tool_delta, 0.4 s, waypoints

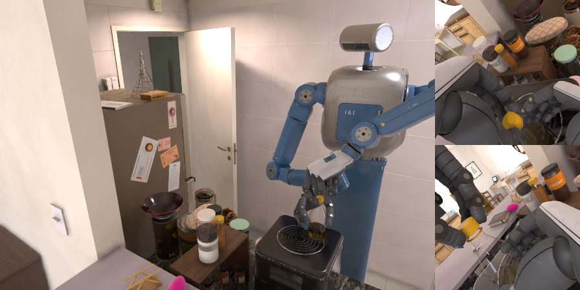R 362 662 953, -13 33 -93, -99 -1 13, 55, tips 21 27 176, 30 103 178, 5 106 178, -17 104 172, -40 102 155. L 364 558 953, 1 100 1, 100 -1 -6, 18, tips 19 -46 176, 35 -86 178, 9 -85 177, -14 -61 79, -31 -60 72. Camera 1957, -1 34 94, 100 3 0

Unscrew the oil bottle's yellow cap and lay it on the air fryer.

R499499500498500500485t498528494i500486497m501489498r500496499l500500500 L497501494501499491485t504472490i496515494m500511496r500500500l501501500
